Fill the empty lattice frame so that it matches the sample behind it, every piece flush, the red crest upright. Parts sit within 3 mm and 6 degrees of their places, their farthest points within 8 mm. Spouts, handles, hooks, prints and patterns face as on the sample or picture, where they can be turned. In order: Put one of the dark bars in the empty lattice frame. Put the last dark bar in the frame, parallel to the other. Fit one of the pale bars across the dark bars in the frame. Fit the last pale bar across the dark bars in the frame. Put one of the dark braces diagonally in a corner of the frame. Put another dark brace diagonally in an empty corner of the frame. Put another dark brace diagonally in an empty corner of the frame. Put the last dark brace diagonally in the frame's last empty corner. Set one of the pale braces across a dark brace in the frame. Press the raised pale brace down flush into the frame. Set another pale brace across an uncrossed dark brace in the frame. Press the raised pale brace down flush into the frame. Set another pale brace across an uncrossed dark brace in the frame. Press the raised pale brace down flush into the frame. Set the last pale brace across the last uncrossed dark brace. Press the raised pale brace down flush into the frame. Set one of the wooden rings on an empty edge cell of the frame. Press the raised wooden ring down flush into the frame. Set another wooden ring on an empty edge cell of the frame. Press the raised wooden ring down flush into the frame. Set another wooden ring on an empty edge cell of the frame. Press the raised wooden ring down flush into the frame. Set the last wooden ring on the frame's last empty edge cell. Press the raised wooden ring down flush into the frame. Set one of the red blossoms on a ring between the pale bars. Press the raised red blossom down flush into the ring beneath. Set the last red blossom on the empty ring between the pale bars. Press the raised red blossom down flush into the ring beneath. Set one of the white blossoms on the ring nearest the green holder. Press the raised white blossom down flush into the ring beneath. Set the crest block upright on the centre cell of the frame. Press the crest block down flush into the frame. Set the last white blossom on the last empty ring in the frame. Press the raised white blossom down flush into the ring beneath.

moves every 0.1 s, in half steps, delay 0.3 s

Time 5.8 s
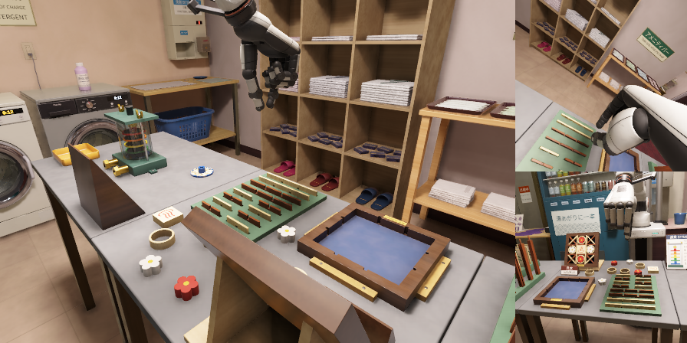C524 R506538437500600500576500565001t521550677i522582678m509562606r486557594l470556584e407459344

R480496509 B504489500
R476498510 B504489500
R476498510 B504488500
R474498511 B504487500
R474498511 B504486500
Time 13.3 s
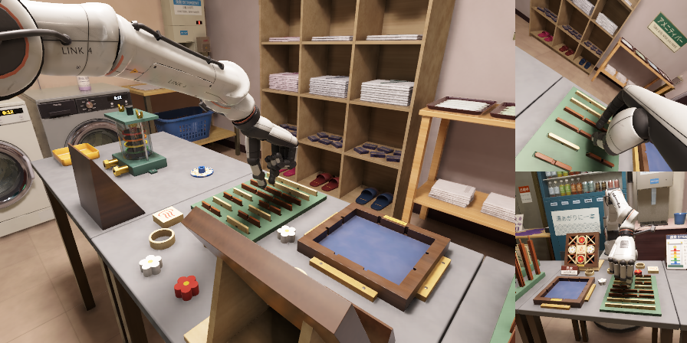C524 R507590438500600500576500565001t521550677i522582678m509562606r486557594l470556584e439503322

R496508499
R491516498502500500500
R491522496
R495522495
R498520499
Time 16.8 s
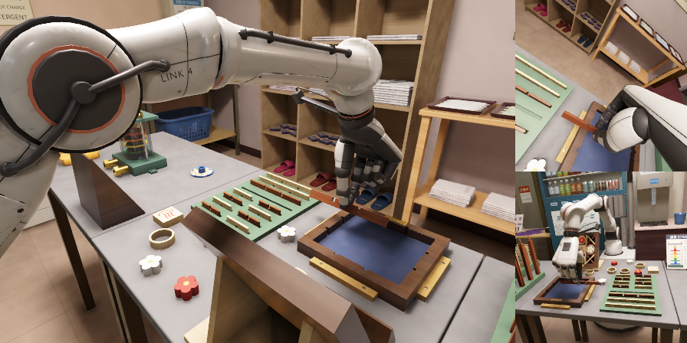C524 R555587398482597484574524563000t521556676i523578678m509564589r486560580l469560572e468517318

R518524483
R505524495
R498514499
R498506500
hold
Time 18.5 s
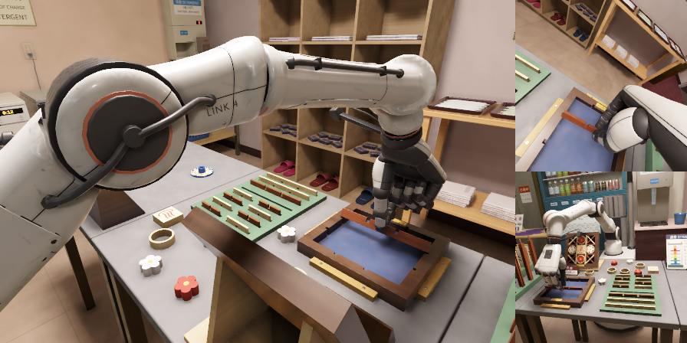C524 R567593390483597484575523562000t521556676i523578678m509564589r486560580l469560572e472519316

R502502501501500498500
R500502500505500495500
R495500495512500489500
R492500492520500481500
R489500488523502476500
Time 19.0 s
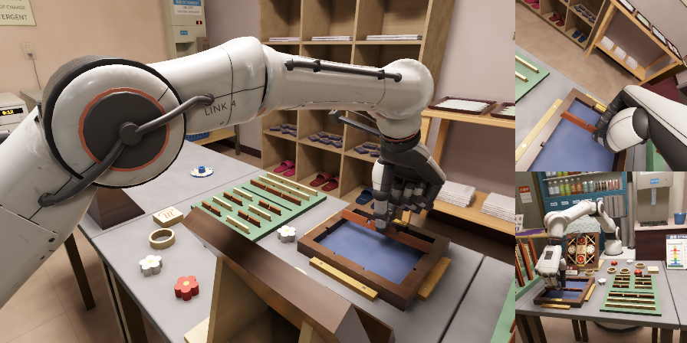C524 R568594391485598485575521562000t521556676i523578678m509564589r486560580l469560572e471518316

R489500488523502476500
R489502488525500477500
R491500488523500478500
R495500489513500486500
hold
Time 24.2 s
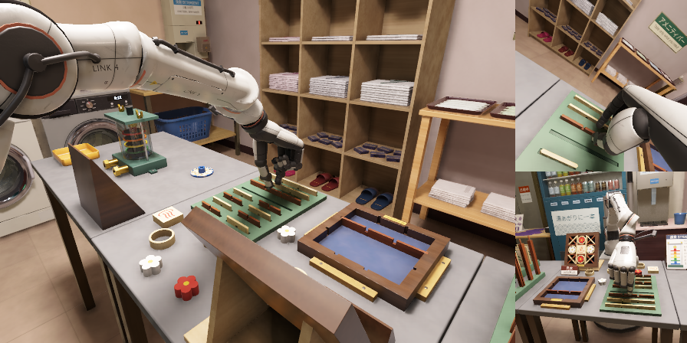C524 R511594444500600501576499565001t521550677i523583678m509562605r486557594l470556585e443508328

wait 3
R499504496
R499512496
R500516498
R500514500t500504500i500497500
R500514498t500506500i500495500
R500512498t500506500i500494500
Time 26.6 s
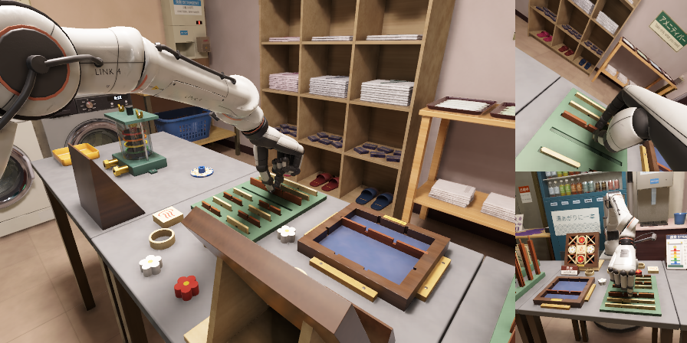C524 R511595444500600501576499565000t521556676i523578678m509562593r487558583l470558575e443507327

R568490407490500509500m500502498r500502498
R568496407490500509500
R568498407490500511500
R568498407490500511500
R568498407490500509500
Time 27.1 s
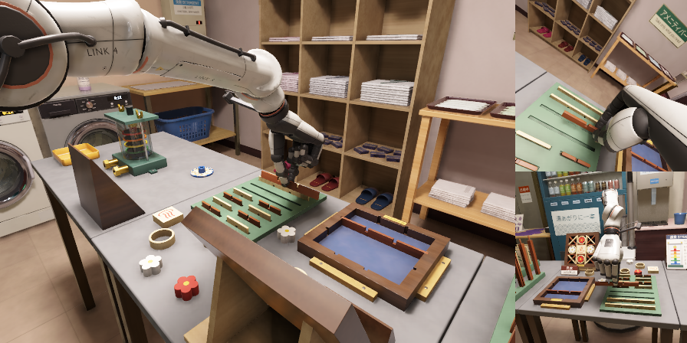C524 R522586429496600496576506565000t521556676i523578678m509563590r486559580l469559573e446504321

R566500408490500509500
R566500408490500509500
R566498410490500509500
R563498414489500507500
R555504423489500507500
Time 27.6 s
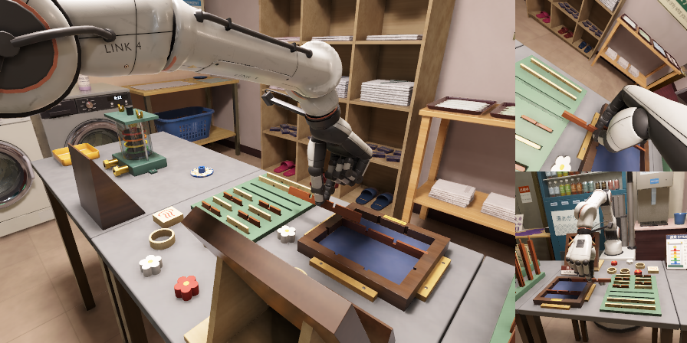C524 R540586403487598488574518564000t521556676i523578678m509564589r486560580l469559572e454504314

R541512440493500506500
R529520458495500503500
R512522481
R502522493
R500514498
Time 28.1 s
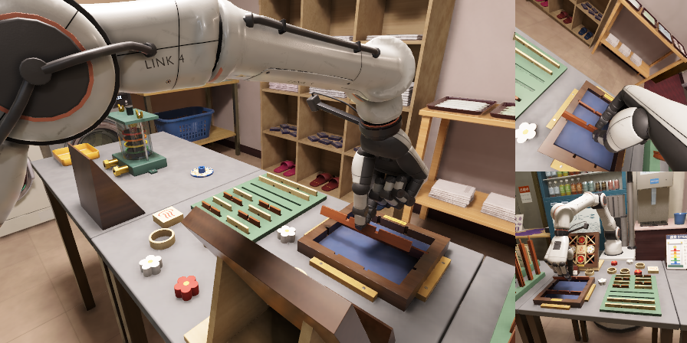C524 R555588382480596480573528563000t521556676i523578678m509564589r486560580l469559572e463508310

hold
hold
R498498500
hold
hold
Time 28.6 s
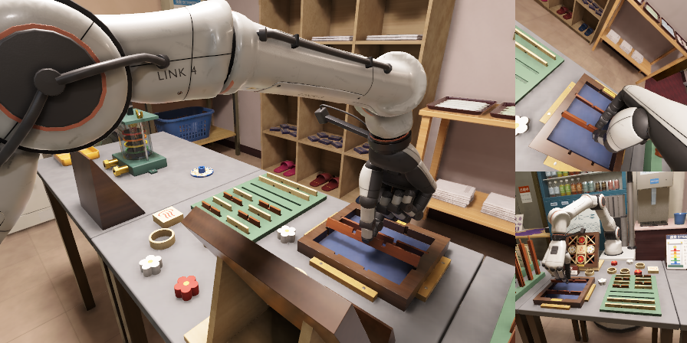C524 R557592379479596479573529562000t521556676i523578678m509564589r486560580l469559572e465509310

hold
R498502499500502502500
R498504500500504502500
R500506502
R502504501
R502502501501500498500
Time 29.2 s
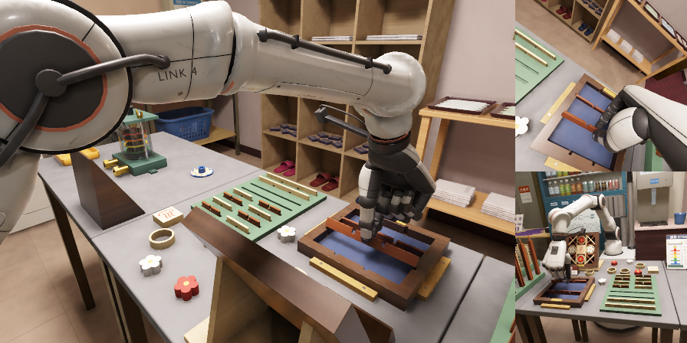C524 R557593380479595479573530561000t521556676i523578678m509564589r486560580l469559572e465510310

R500500500503500495500t502510497r499501499
R495500497512500489500
R492500492520500481500
R489498488523500476500
R489500488525502475500
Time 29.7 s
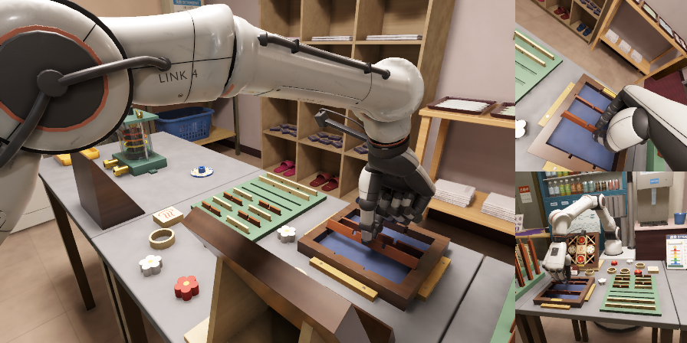C524 R557594380482597483574525562000t522556676i523578678m509564589r485561579l469559572e463508309

R489500488525500477500
R489502488521500478500
R494500491513502486500
hold
R500498498
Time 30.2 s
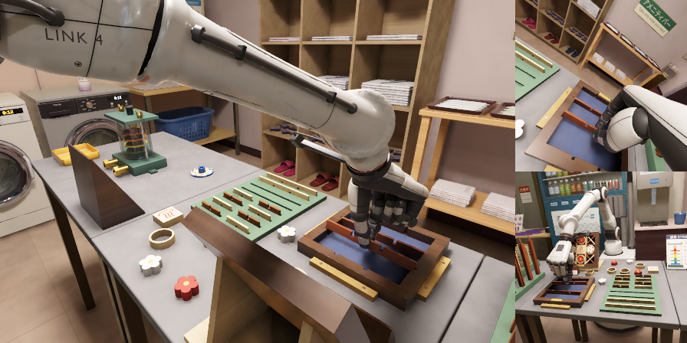C524 R556595379503600504576495564000t522556676i523578678m509564589r485561579l469559572e450497299

hold
hold
R500502498t502513496i502487496m500499501r500500501
R500508498t503523492i504478491m500499502l501500501
R498514499t504530488i505470487m500499501
R498516499t504530488i505470486
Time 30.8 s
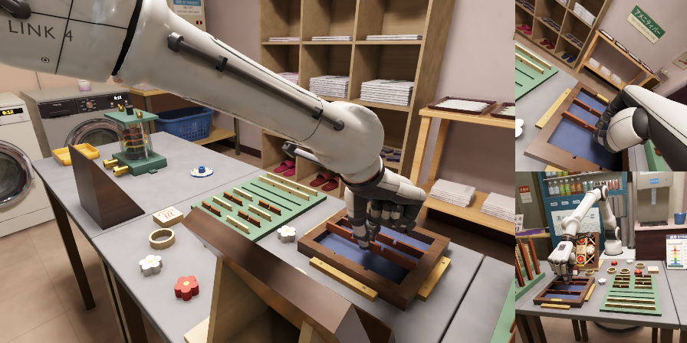C524 R555595379505600506577492564000t522556676i523578678m509564589r485561579l469559572e449496298

R498514499m500501499r500501499l500500499
R498512499i504469486
R500506498
hold
hold
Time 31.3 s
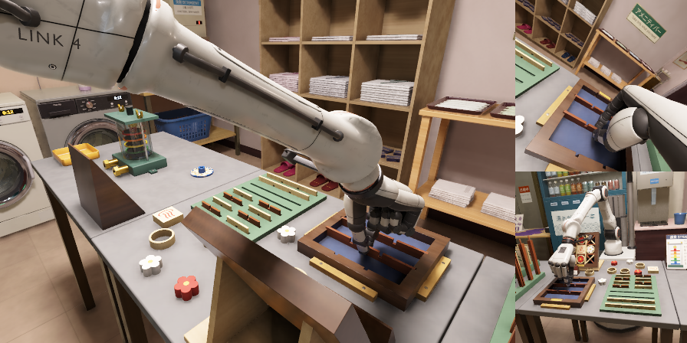C524 R555599378505600506577492563000t522557676i524577678m509564590r486561580l469559573e450497299

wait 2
R498502499t504524490i504475489m500500499
R498498499t502517494i502483493
Rt499506498i498493497m500499500
R498496500t498499500i494500499m500500501
R500494498t501498500i499500500
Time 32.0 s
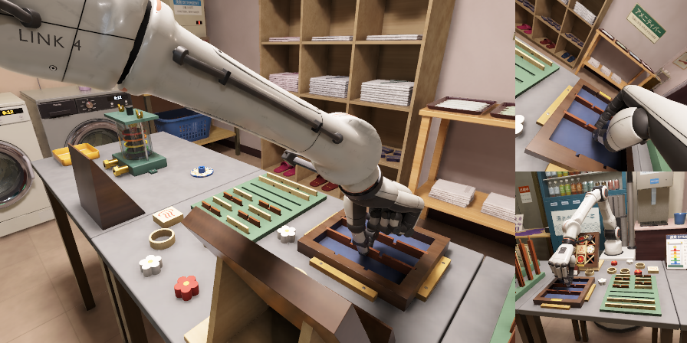C524 R555599378505600506577492563000t524557676i531577679m509564589r486561580l469559572e450497299

R500492498t501498500i499501500
R500484498t501498500i499502500
R499474502t501496500i499504500
R491458515t501497500i500503500
R481450533t500498500i499502500m500500503r500497504l501498504
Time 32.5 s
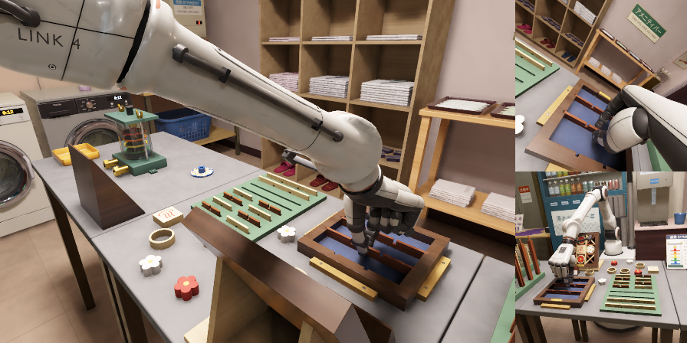C524 R555598378505600506577493564000t521554676i524580679m509564590r486561580l469559572e449496298

R466464562498500500500m500498509r500496505
R453486586m500499506r500498509l501497508
R448498597499498502500t499499500m500496507r500500506
R446496598499498502500m500498506r500500504l500500505
R449498595r500500503l501500502
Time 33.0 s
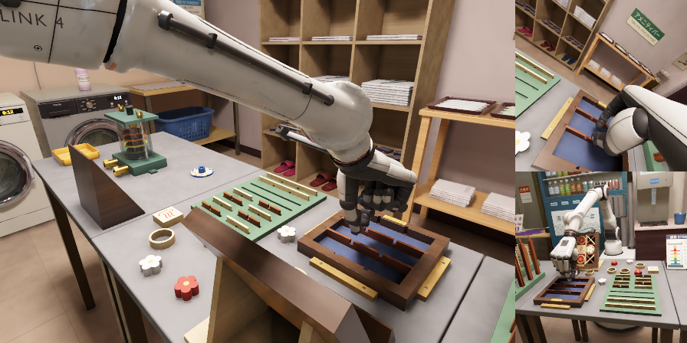C524 R550589388505600505577493563001t522551676i523583679m509563596r486558584l469557576e447496301

R448498597499500502500m500500503r500500503l501500503
R447500595m500501502r500500503
R449498595m500501502r500500503
R450498597500498502500r500499502l500500501
R450498597
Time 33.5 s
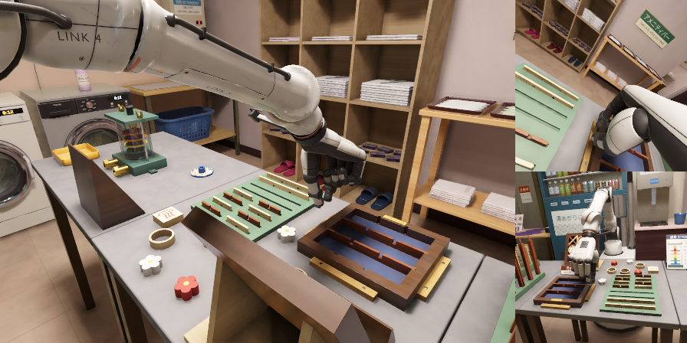C524 R538589412503600503577496564001t521550676i523583679m509560603r486558591l470556583e447500311

R450498591498500500500
R453498584
R463506567500498502500
R475514547
R487520524
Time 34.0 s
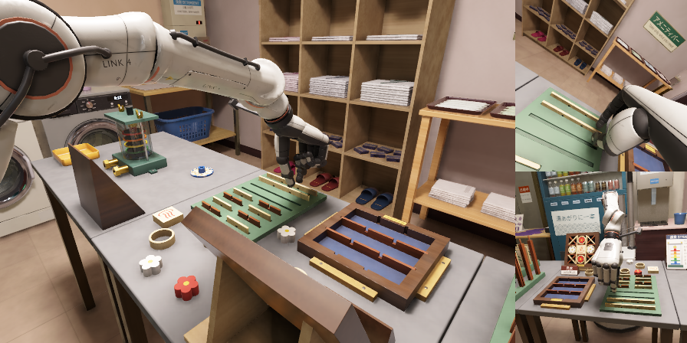C524 R522589441501600501577499564001t521550676i523583679m509561605r486557594l469556585e447511329

R496520507
R501512498
hold
hold
hold
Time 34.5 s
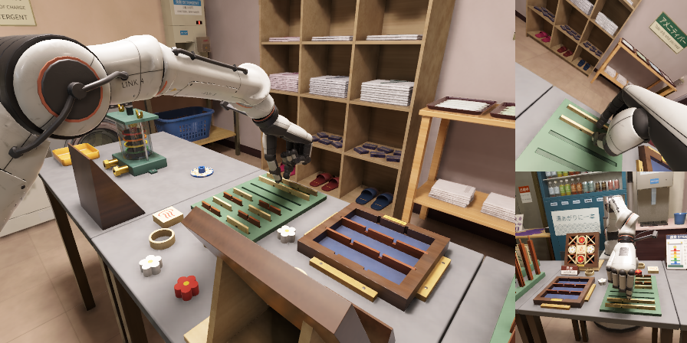C524 R518593450500600501576499565001t521550676i523583679m509561605r486557594l469556585e447515334

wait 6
R501498498
hold
hold
hold
R500504498
R502512500
R502516500
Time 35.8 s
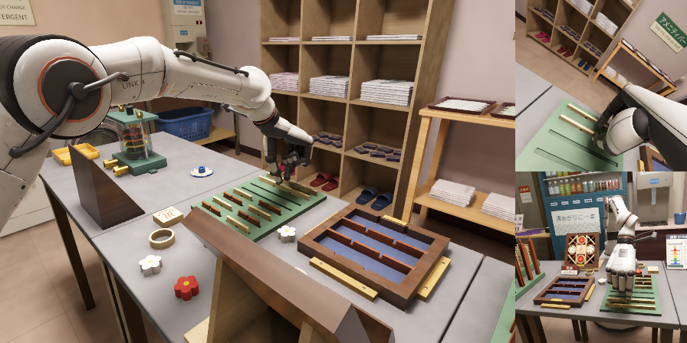C524 R518594450500600501576499565001t521550676i523583679m509561605r486557594l469556585e447515334

R500516498t500502500i500496500
R500514498t500504500i500494500
R500512498t500504500i500494500
Rt500504500i501493499
Rt501500500i500497499
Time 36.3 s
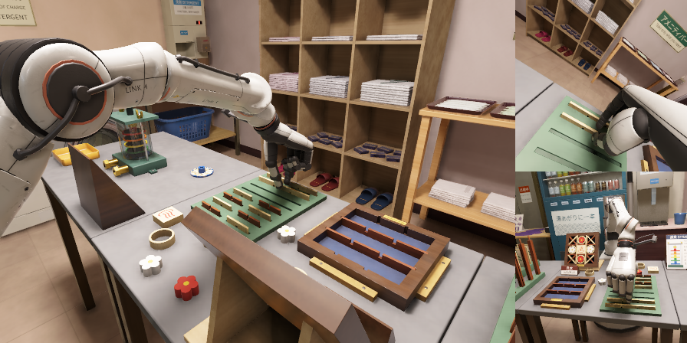C524 R518598451500600501576499565000t521552676i523580679m509561605r486557594l469556585e448516335

Rt501504499i501495498m500500499r500500498l501500499
Rt501509497i501492497m500500496r500500496l501500496
Rt501511497i502491497m500500495r500500496
Rm500500495r500500496l501501496
Ri502490497m500500495r500500496l501501496
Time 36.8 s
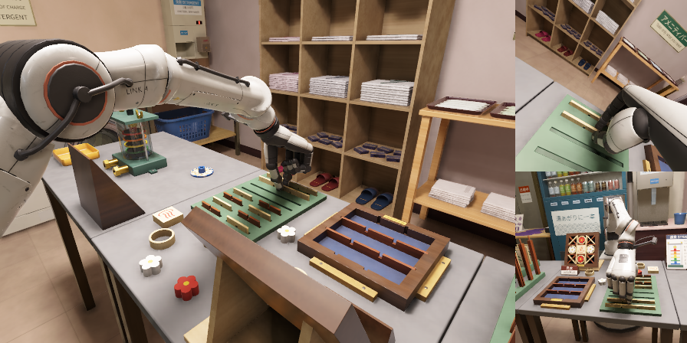C524 R518599451500600501576499565000t522553677i523576678m509561604r486557593l470556584e448516335

Ri501490497m500500496r500500496
Rm500500496r500501496l500501497
R500488498m500500496r500501496l500501497
R501474498
R502450493500502500500m500501496r499501496l500501497
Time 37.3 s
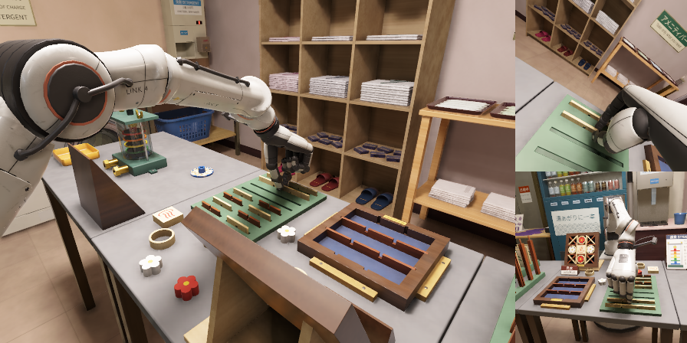C524 R518599451500600501576499565000t522554677i523576678m509562596r486557586l470557577e448516335

R507436486500508500500
R521446468499520502500
R535470450495530505500m500502498r500502499l500501499
R543488440494534508500
R540496439494536508500
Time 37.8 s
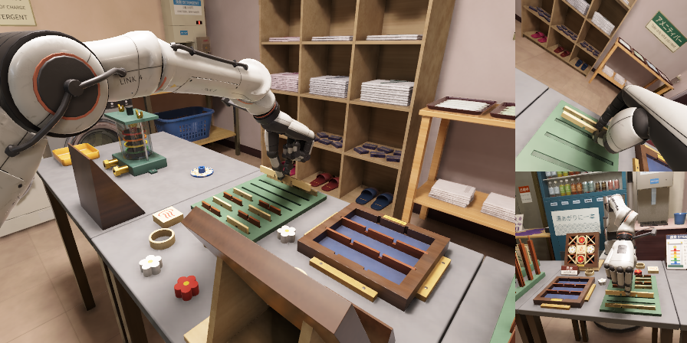C524 R520588447500600501581499559000t522553677i523576678m509563591r486558581l469559573e447514333

R540500439495538505500r499502499
R541498440495536505500
R540500439496536507500
R542500438496536507500
R540500439496536507500
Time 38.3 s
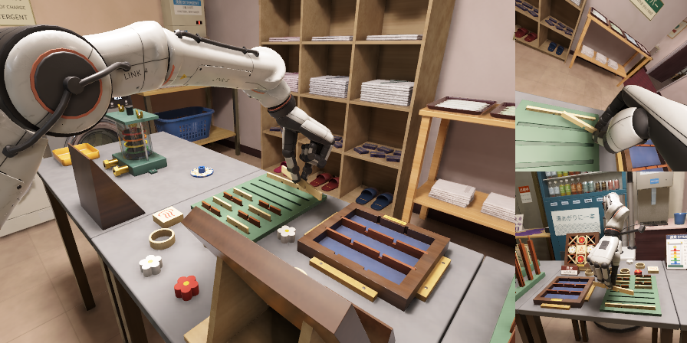C524 R531586432493600499596507529000t522553677i523576678m509565589r485561580l469560572e450513330

R542500436496536507500
R540500437498536507500
R540500437498536509500
R540500439498536509500
R542502436498538509500
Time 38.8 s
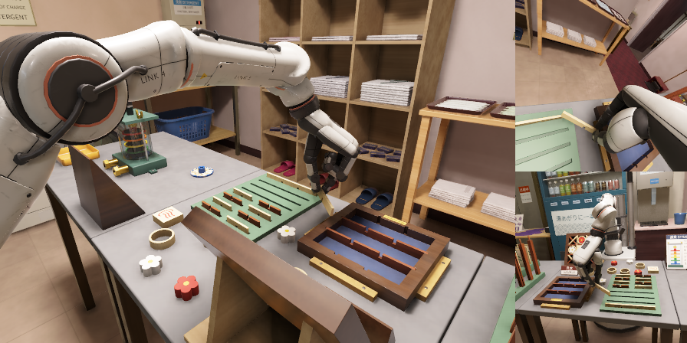C524 R541586417487599501599513499000t522553677i523576678m509565589r485561580l469560572e454515329

R542502436500538508500
R540500437499536506500
R540500437499536506500
R540500437502536508500
R540502437502536508500
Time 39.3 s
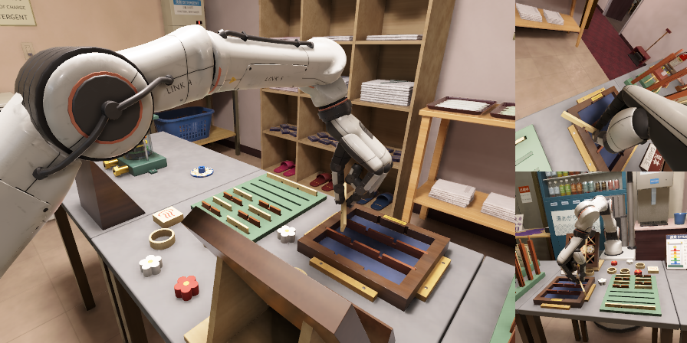C524 R552586401480598508591521465000t522553677i523576678m509565589r485561580l469560572e461518327

R538500437502536508500
R535500442501532506500
R530504447501528506500
R523512459501522504500
R516522471500516502500
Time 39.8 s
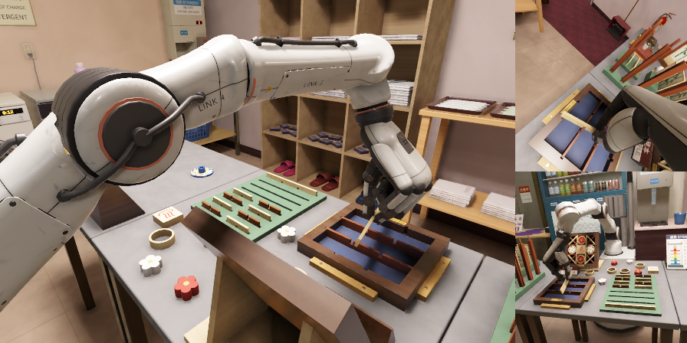C524 R562586385478596517573528437000t522553677i523576678m509565589r485561580l469560572e470523324

R507526486
R499524494
R498512499500500500500
hold
hold
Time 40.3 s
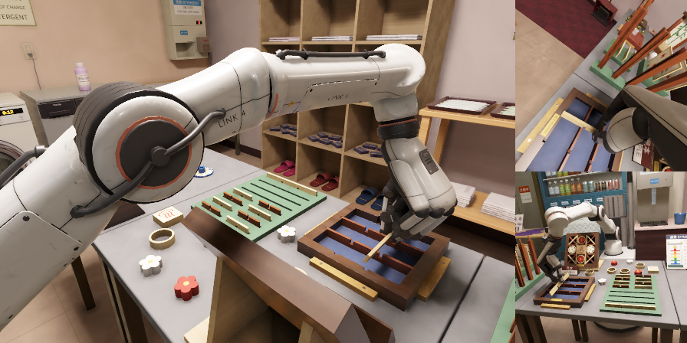C524 R567591377479595522562531427000t522553677i523576678m509565589r485561580l469560572e475526321

hold
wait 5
R498500500
hold
hold
hold
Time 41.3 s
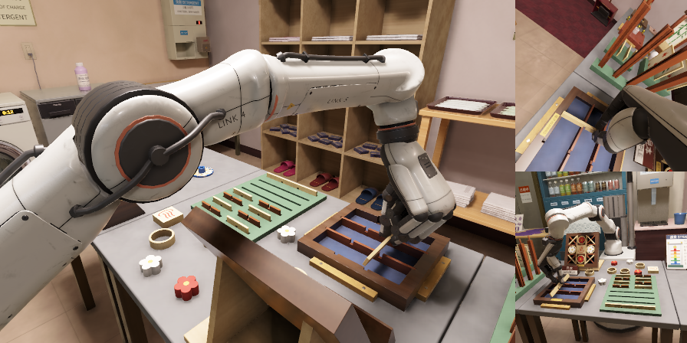C524 R567592377479595522562531427000t522553677i523576678m509565589r485561580l469560572e474526321

R500498498502500500500
R499498496504500501500t501511496i502492497
R501498496504500501500
R501496496504502501500
R500500498504502501500
R499502496
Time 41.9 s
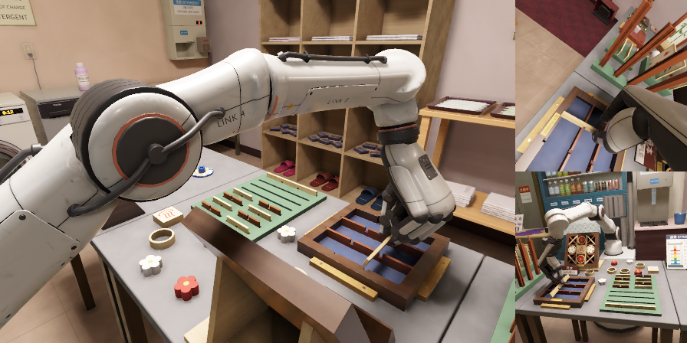C524 R567593377478595524562532428000t522554676i524576678m509565589r485561580l469560572e474525320

R501504496
R503502495
R501502496498500499500
R500502498495500495500
R495502503489500488500
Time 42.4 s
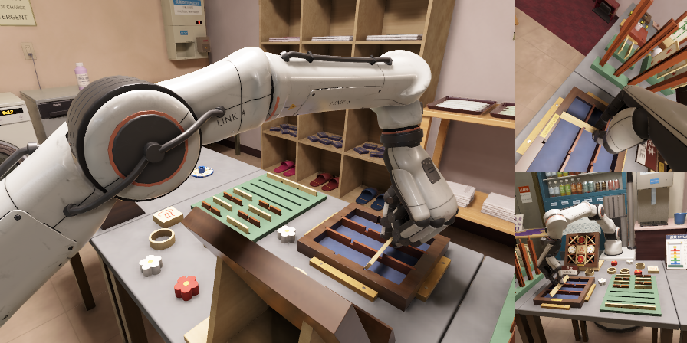C524 R568593377478594526561534428000t522554676i524577678m509565589r485561580l469560572e474524319

R491498506481500482500
R488498509478500477500
R488500509476500477500
R488500509476500477500
R488502511478500479500
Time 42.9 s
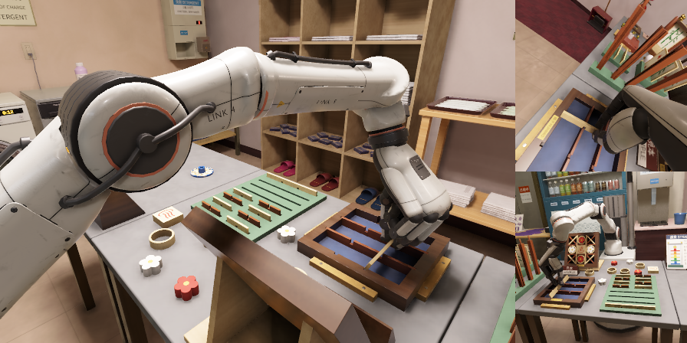C524 R568594377490598514564517425000t522555676i524577679m509565589r485561580l469560572e470522323

R491500506486500485500
hold
hold
hold
Rt502509498i501490497
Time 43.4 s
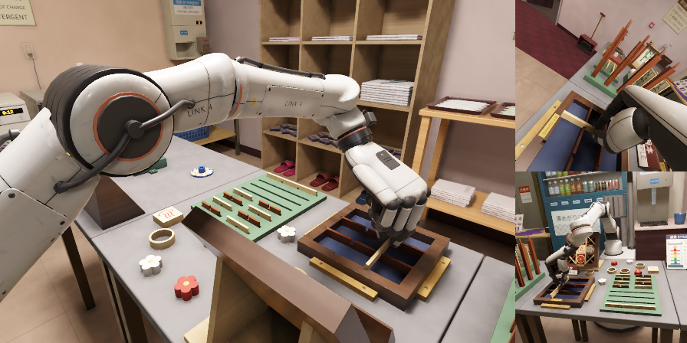C524 R566594378505600499565496424000t522555676i524577679m509565589r485561580l469560572e466522327

hold
hold
hold
R500492498
R500486498
R500484498
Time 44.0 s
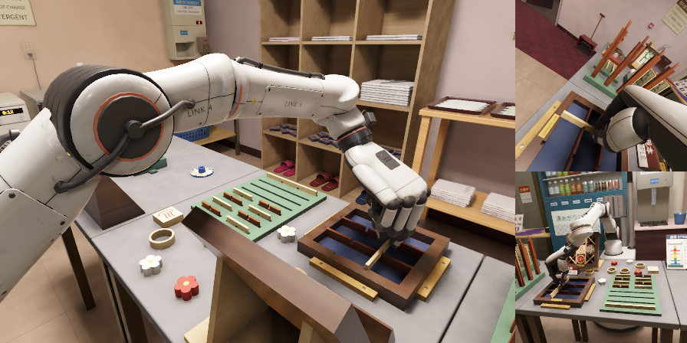C524 R566594378505600499565496424000t522555676i524577679m509565589r485561580l469560572e466522327

R498486499
hold
hold
R500498498
hold
